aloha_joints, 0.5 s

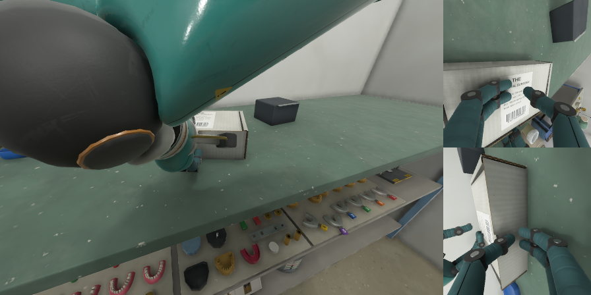R joints 99 16 -101 106 -146 92 125, 467 62 908, 81 -3 -59, -59 2 -81, 5, tips 0 -12 145, 12 11 146, -12 10 147. L joints 81 40 -58 58 -72 73 -65, 601 76 958, 1 -59 -81, -6 -81 58, 18, tips 0 19 145, 12 -17 146, -12 -16 146. Torso joints 481. Base. Head 0 30. Camera 199 0 1061, 87 0 -50, 0 -100 0
[1.406, 0.701, -1.016, 1.008, -1.250, 1.282, -1.139, 0.15, 0.000, 0.019, 0.145, 0.012, -0.017, 0.146, -0.012, -0.016, 0.146, 1.729, 0.278, -1.756, 1.853, -2.549, 1.603, 2.177, 0.04, 0.000, -0.012, 0.145, 0.012, 0.011, 0.146, -0.012, 0.010, 0.147, 0.481, 0.000, 0.000, 0.000, 0.003, 0.523]

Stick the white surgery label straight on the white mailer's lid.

[1.320, 0.848, -1.016, 1.357, -1.280, 1.198, -0.964, 0.16, 0.000, 0.019, 0.145, 0.012, -0.019, 0.147, -0.012, -0.019, 0.147, 1.730, 0.278, -1.756, 1.853, -2.549, 1.604, 2.177, 0.04, 0.000, -0.012, 0.145, 0.012, 0.011, 0.147, -0.012, 0.011, 0.146, 0.481, 0.000, 0.000, 0.000, 0.004, 0.523]
